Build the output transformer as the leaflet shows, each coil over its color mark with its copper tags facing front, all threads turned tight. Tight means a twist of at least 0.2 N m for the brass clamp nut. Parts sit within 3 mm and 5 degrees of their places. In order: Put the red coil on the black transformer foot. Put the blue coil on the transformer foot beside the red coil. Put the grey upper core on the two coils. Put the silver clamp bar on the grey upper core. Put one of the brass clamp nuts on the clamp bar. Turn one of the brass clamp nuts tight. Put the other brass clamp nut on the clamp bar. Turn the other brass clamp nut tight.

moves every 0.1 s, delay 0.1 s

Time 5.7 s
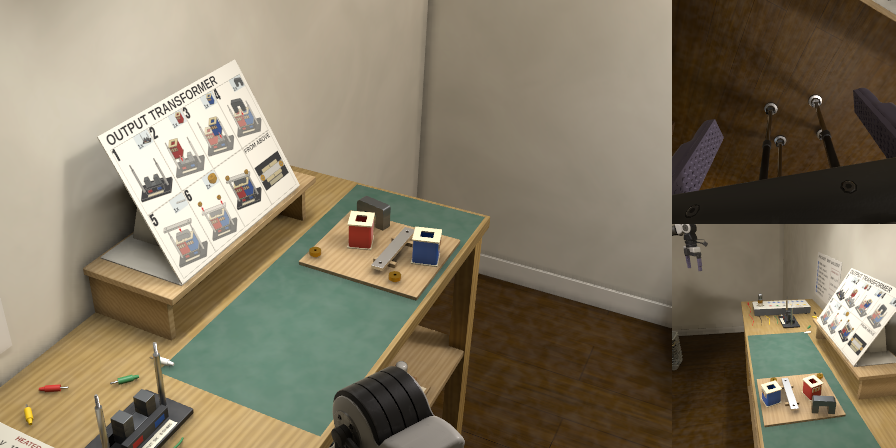C532 R511684380501600501483500599110e567643311

hold
B501499498
B504495494
B508490488
B512484481
B515479475
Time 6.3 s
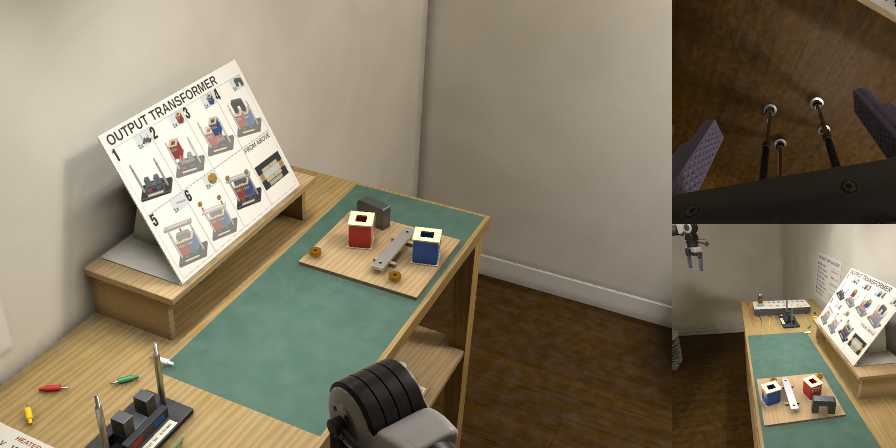C532 R509684384500600501485499599110e564643315

B518474469
B521469464
B524465459
B527461455
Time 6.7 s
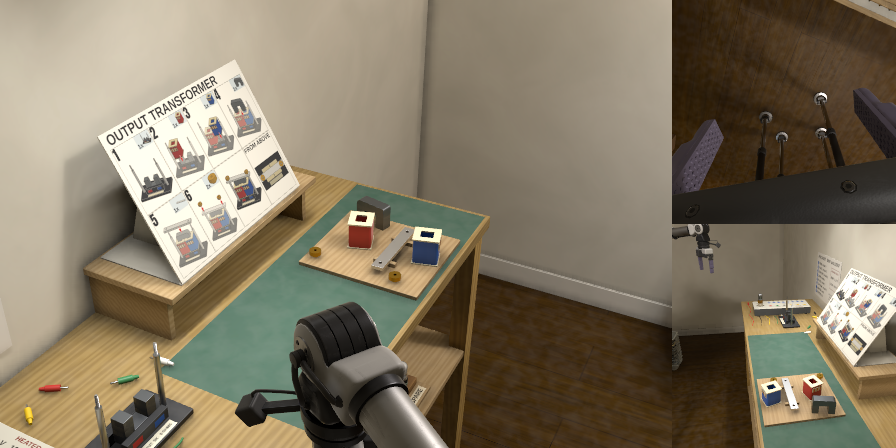C532 R501684407501600501493499600110e550643333

B529459452
B530456449
B531455447
B531453445
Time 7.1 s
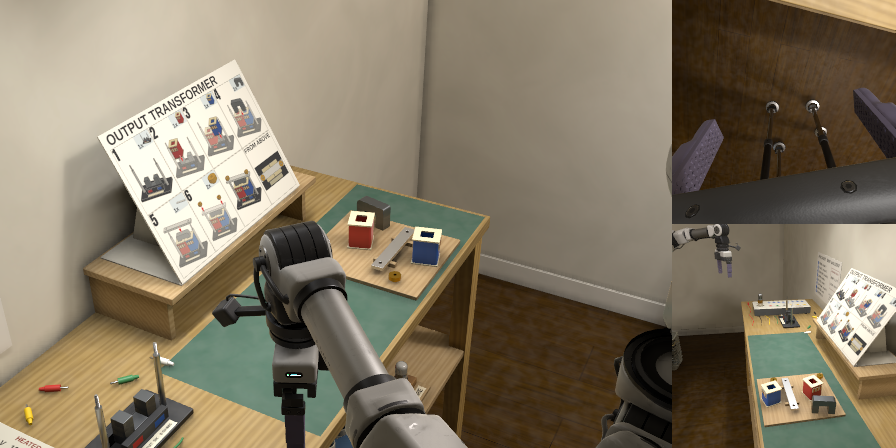C532 R490684445501600500506500600110e529643365

B532453444
B532452445
B532453446
B530455448
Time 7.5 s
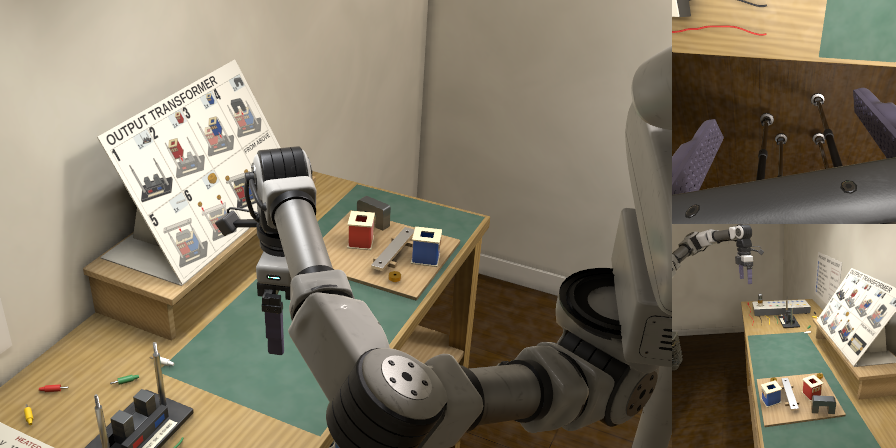C532 R485684490501600500522500598110e511643405

B529458449
B527460453
B525463457
B523467462
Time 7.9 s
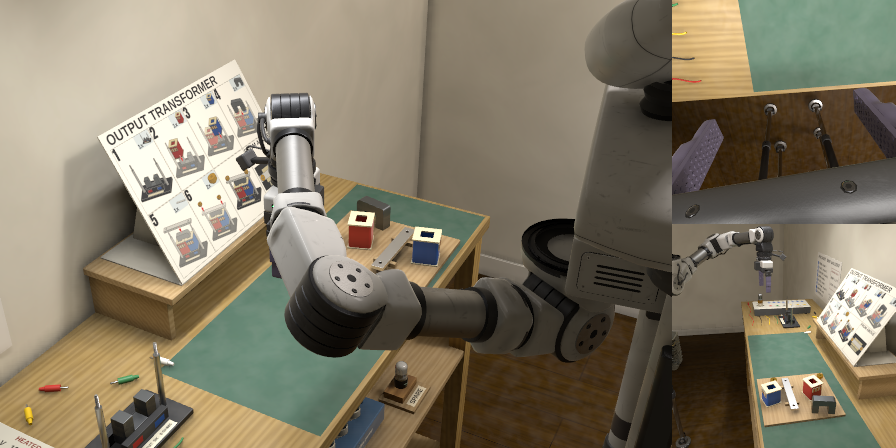C532 R487684532501600500536500593110e500643444

B520472466
B517477471
B513481477
B510486484
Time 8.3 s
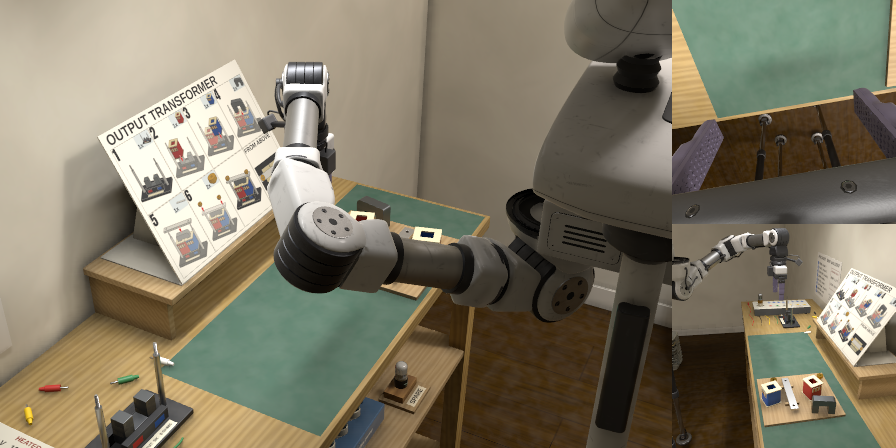C532 R491684561501600500545500589110e496643472

B506492491
hold
hold
hold
